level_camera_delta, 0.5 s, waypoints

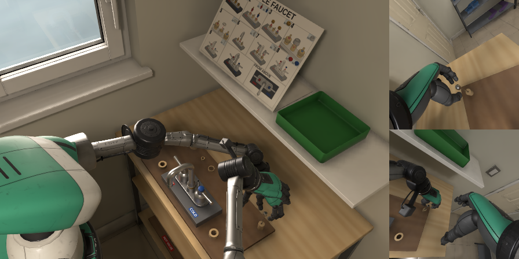R 200 909 597, 0 100 0, 95 0 31, 96, tips 15 -12 123, 21 106 124, 4 106 125, -13 107 122, -28 104 102. L 257 1115 682, 0 100 0, -68 0 74, 30, tips 15 -24 125, 24 -70 125, 6 -69 125, -10 -40 66, -21 -39 60. Base. Camera 1237, 1 73 69, 100 -2 0

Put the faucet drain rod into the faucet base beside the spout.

R500500500500500500500 L499508500500501501491t500495500i500505500m500505500r500500499l499500500 B500500500
